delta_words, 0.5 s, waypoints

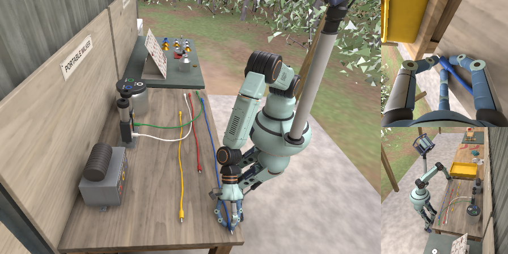R 212 769 398, 6 71 -70, -6 70 71, 25, tips 0 -21 147, 18 9 146, -18 9 146. Base. Camera 1607, 5 63 78, 100 -8 0

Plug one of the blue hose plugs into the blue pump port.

R down 8 tipaway 0 close 8t500504500i498501501m505499501 B500500500
